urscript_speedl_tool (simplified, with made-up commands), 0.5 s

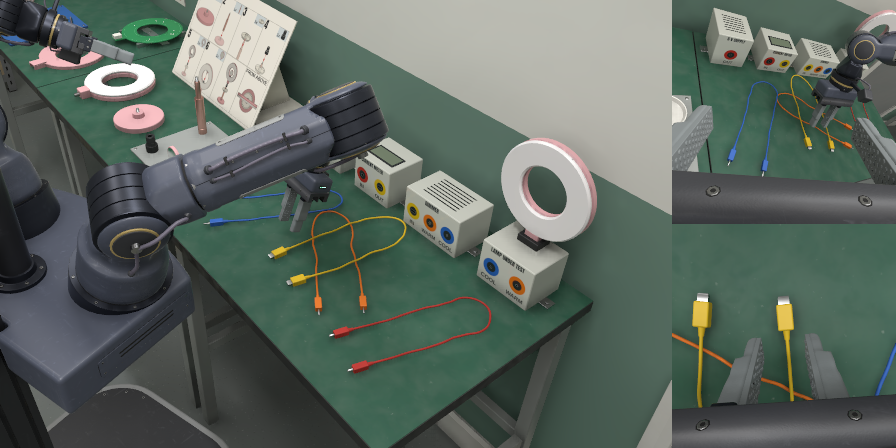R -71 856 1069, -29 93 -21, -57 0 82, 32. L -388 590 1229, 91 42 8, 26 -40 -88, 110. Base. Camera 934, 1 63 78, 100 -2 0

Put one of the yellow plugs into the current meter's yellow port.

right: speedl(in_tool([-0.001, 0.001, 0.007, 0.00, 0.01, -0.01]), a=5)
right: rq_move(181)
left: speedl(in_tool([0.000, 0.000, 0.000, 0.00, 0.00, 0.00]), a=5)
left: rq_move(0)
set_base([0.000, 0.000, 0.000])
